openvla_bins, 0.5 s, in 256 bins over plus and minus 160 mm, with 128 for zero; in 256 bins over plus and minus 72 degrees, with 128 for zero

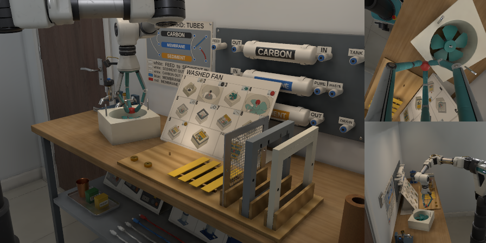R -192 -47 1320, 1 95 32, 65 -25 71, 22, tips 0 -16 199, 14 8 200, -16 10 199. Base. Camera 513, -1 -95 -32

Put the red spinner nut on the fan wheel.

113 101 162 128 95 117 10 128 128 128 128 128 128 128 128 128 128 128 128
